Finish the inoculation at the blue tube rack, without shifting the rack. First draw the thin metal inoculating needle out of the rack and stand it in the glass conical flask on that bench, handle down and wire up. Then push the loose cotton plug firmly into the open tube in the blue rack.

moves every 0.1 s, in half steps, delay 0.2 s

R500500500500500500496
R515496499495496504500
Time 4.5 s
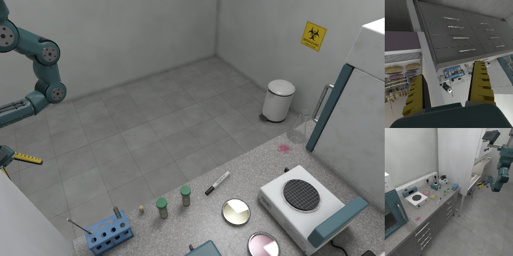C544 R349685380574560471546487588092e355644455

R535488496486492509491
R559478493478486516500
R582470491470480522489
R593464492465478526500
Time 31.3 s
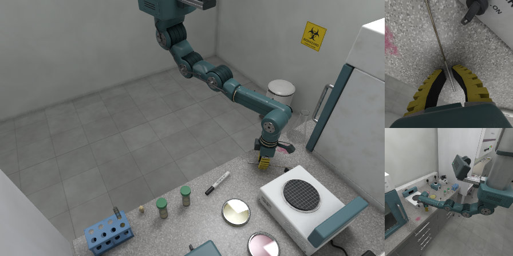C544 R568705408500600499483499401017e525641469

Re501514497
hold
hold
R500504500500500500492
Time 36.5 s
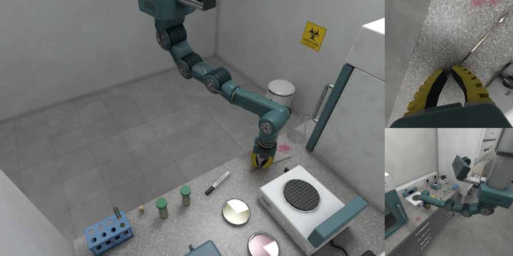C544 R565703405500600500596500471012e523643467

R509498501500548500500
R508498499501548502500
R508498499501550502500
R510498498500550500503
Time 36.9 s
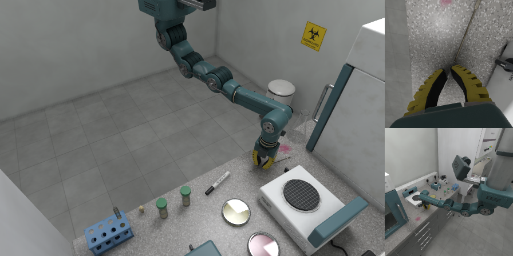C544 R567702405500600500580500439012e524641467

R509500501500548500500
R509498501500546500504
R506498500500540500500
R504498501500530500500
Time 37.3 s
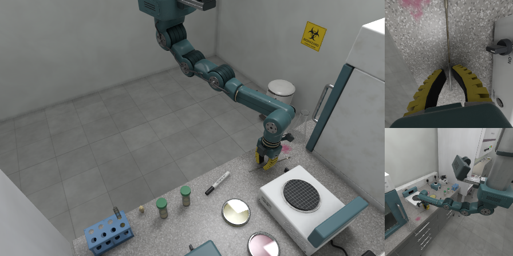C544 R569702405500600501551501414018e526639466

R502500499500516500500
hold
hold
R500500500
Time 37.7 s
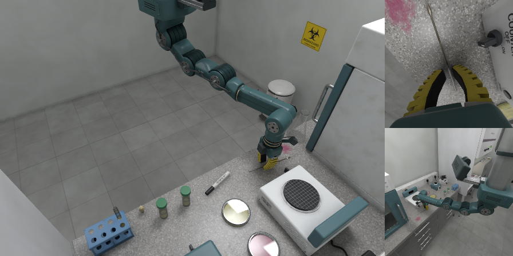C544 R570702405500600501534501406018e527638466

hold
R501506502500498500500
R501514502499496498500
R500516500499496498500
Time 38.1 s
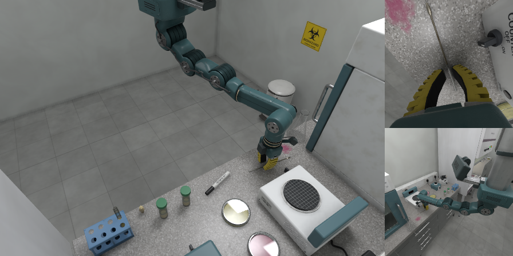C544 R570702405500600501535501406018e527638466

R500514500500496500500
R502506499
hold
hold
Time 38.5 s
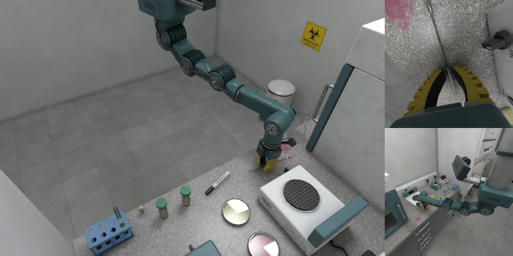C544 R570705405500600501537500407018e527639466

R500500500500500500489
hold
hold
hold
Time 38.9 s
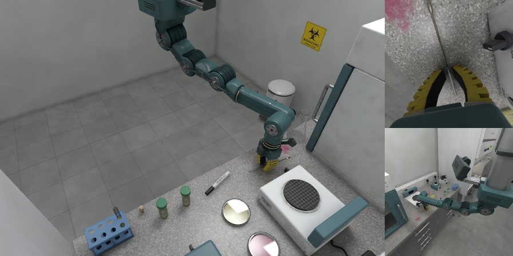C544 R570705406500600501537500407015e527639466

hold
hold
R500502500
R500506500
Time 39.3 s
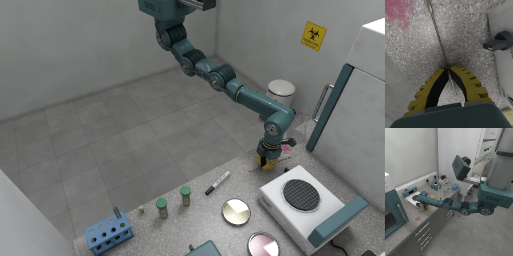C544 R570705406500600501537500407006e527639466

R498506501500496500500
R498506505500490500500
R496506508500484500500
R495504510500482500500
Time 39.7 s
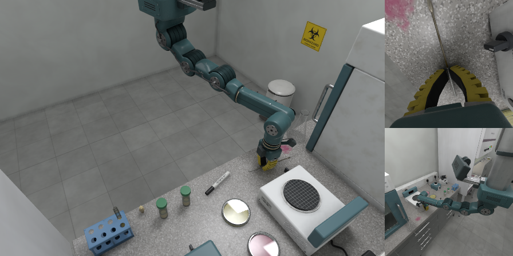C544 R570705406500600500539500408006e527639466

R493504511500482500500
R493506511500482500500
R495504510500484500500
R493504511503484501500
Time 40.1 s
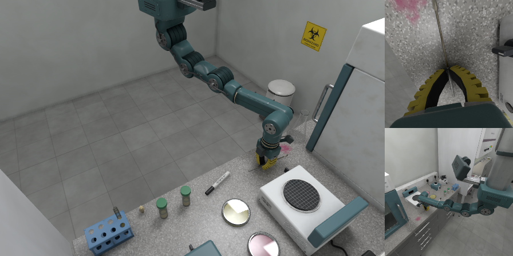C544 R569705407501600500551499414006e526642468

R493504511503482501500
R493504509500484500500
R493504511500484500500
R493504511501484502500
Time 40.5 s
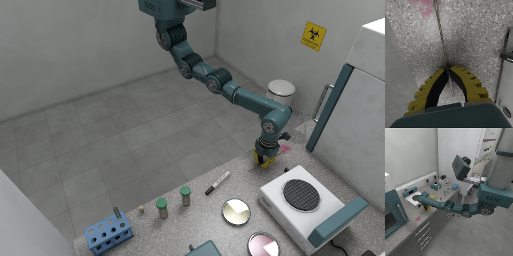C544 R568705409501600500562500421006e524645470

R493504509501484502500
R493504509502484499500
R493504509502484499500
R491504510501484502500
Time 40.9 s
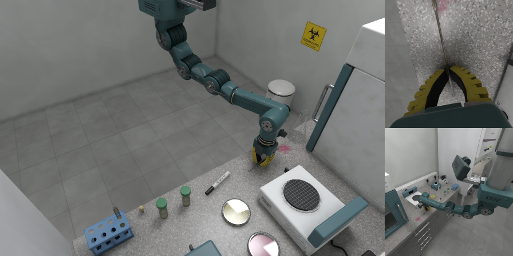C544 R567705410501600500571499430005e523647471

R491504510501486502500
R490506508500486500500
R490504508500484500500
R490504508501484502500
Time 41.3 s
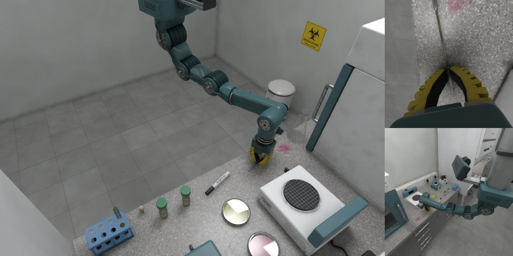C544 R565705412501600500579499438006e521649473

R490504508503484501500
R490504508503484501500
R493506505500490500500
R497504503500496500500
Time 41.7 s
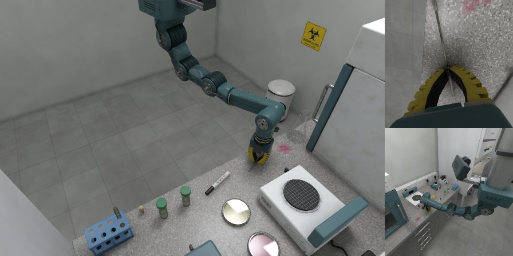C544 R564705413501600500585500447005e520651474

hold
R500500500500500500500
hold
hold
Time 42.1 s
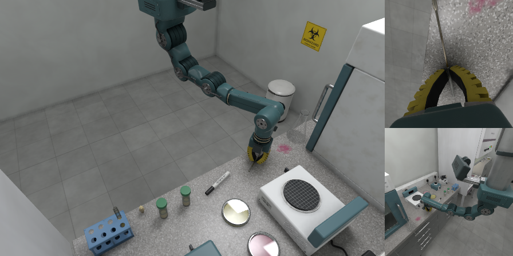C544 R563705414501600500587499451005e519652474

hold
hold
R500504500
hold
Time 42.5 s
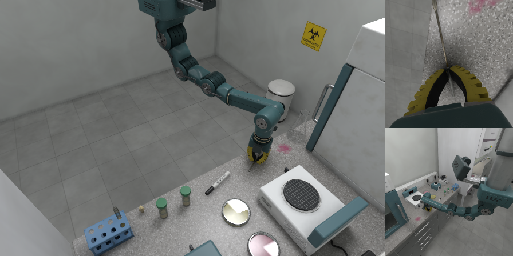C544 R563705414501600500587499451005e519652474

R496506501500496500500
R493506505500490500500
R489506506501488502500
R488506507501488502500
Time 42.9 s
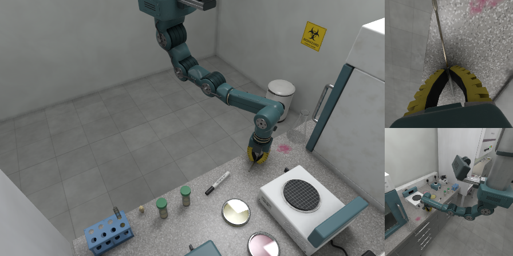C544 R563705414501600500588499453006e519652475

R489504506501486502500
R488506507501484502500
R489506506501486502500
R491506505501492502500
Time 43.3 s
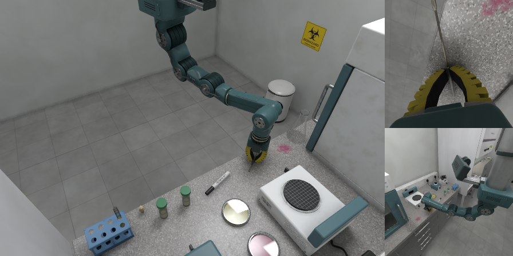C544 R561705415500600500593500463006e518653476

hold
hold
R498500501500500500500
hold
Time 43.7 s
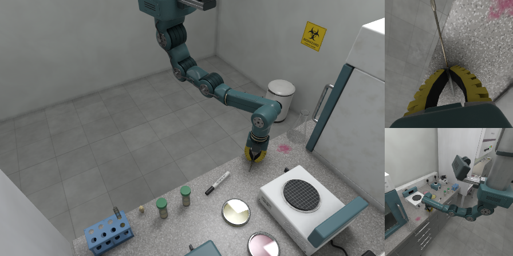C544 R560705415500600500595500468005e517654476

hold
hold
hold
R500500500500500500512
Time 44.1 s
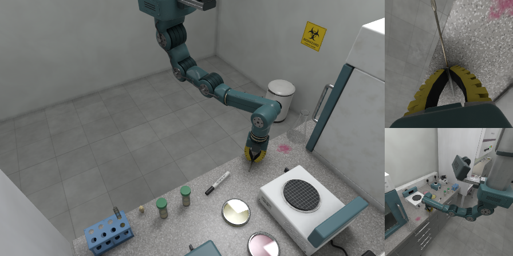C544 R560705415500600500595500468006e517654476

R500498500
hold
hold
R500500500
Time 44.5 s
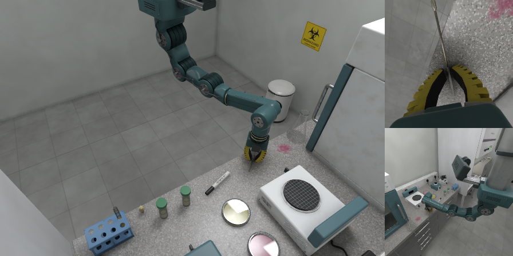C544 R560705415500600500595500468018e517654476

hold
hold
hold
R500482500
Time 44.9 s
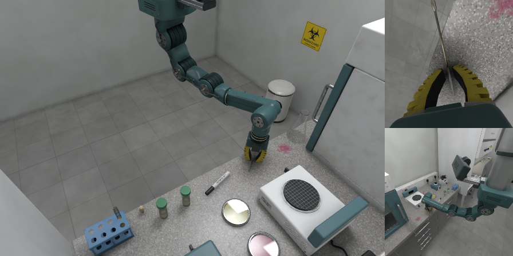C544 R560705415500600500595500468019e517654476

R501466502
R503462508498500494500
R502470516496502489500
R503486531490504478500
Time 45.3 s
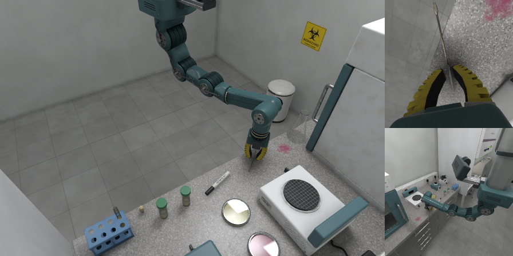C544 R560700415501600499595499468019e517653476

R506496540485504465503
R503504550484504461500
R505504549483504459500
R508504550483504459500
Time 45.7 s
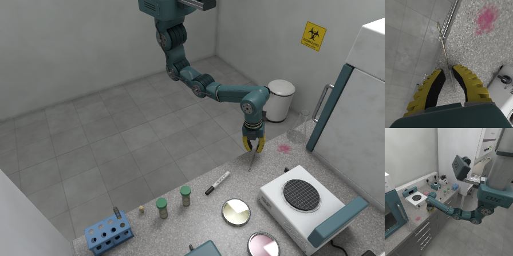C544 R561697423521597490591477466023e509661485

R506504551483504459500
R507502549483504459500
R505502543486504462500
R504502535489502470500
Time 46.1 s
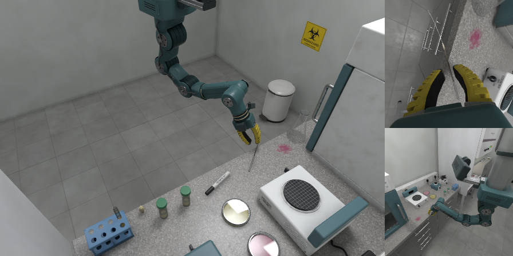C544 R562698434548584476578446469023e492673501

R502502525493502479500
R502502512496500489500
hold
hold
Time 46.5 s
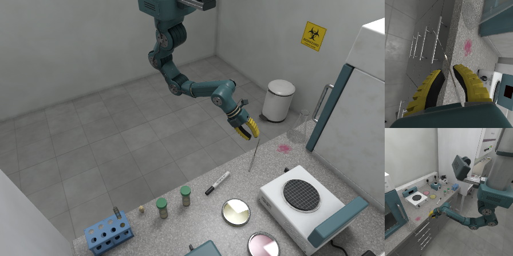C544 R563698441563571469566430472023e479678512

hold
hold
R500500500
R506506498498500501497
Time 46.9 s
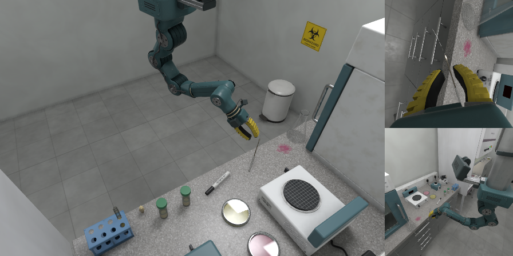C544 R563698441564571469565429472023e479678513

R515518495
R520524491498502501496
R520522491
R516520492498500501500
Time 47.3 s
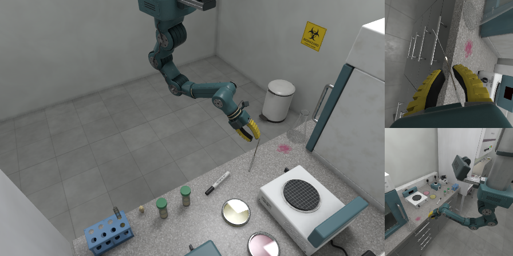C544 R565701440563571469565429473020e479679512

R514518493
R512516493500500500496
R512514493
R509510495
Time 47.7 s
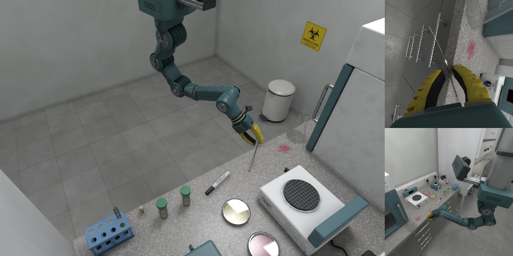C544 R569705438563571468566429473020e482679511

hold
hold
hold
R500502500
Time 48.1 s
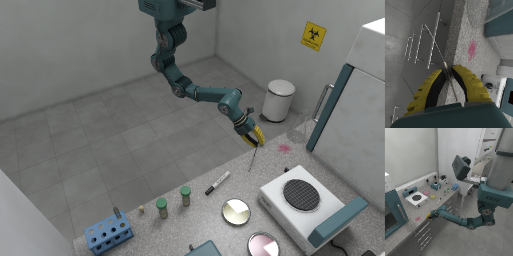C544 R571707437563571468566429473017e484680510

R500502500500500500483
hold
hold
hold
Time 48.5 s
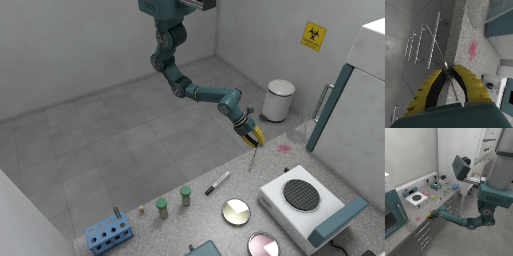C544 R570707437563571468566429473017e483680510

hold
hold
hold
hold
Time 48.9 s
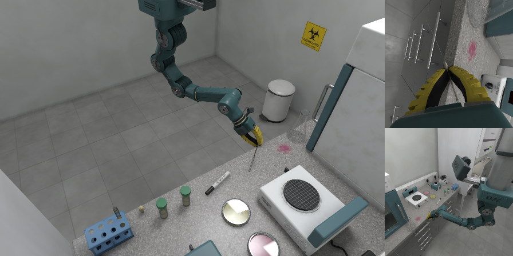C544 R570707437563571468565429473001e483680510

R500486500509500495500
R500470500517500489500
R499460498521500486500
R499460496521500486500
